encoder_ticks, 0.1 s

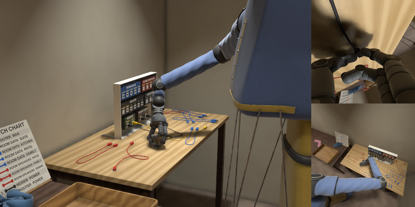R joints 24 70 -53 95 -59 18 -39, 534 -438 851, -6 64 -77, -77 45 44, 0, tips 0 -26 168, 15 1 171, -15 -25 119. Torso joints 914. Base. Camera 290 1586 1573, 12 -96 -23, -99 -13 0
2322,2843,1450,3130,1373,2258,1605,0,0,-26,168,15,1,171,-15,-25,119,914,0,0,2048

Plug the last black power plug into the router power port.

2315,2885,1477,3187,1390,2261,1665,0,0,-11,162,15,-22,155,-15,-25,119,915,0,0,2048
